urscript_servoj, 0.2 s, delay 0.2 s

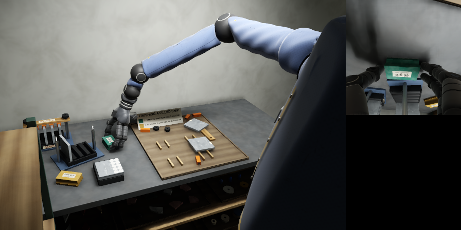R joints 91 44 -122 83 -35 12 -17, 905 -300 878, 21 36 -91, -87 49 0, 93, tips 0 -60 176, 15 53 177, -15 57 178. Torso joints 832. Camera 97 611 1654, 41 -78 -46, -87 -49 5
servoj([1.5894, 0.7667, -2.1300, 1.4430, -0.6165, 0.2119, -0.3037])
rq_move(100)
set_thumb([0.000, -0.060, 0.176])
set_index([0.015, 0.053, 0.177])
set_middle([-0.015, 0.057, 0.178])
set_torso([0.832])

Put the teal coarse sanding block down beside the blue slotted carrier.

servoj([1.5845, 0.7684, -2.1302, 1.4480, -0.6091, 0.2001, -0.3040])
rq_move(64)
set_thumb([0.000, -0.065, 0.177])
set_index([0.015, 0.078, 0.177])
set_middle([-0.015, 0.063, 0.178])
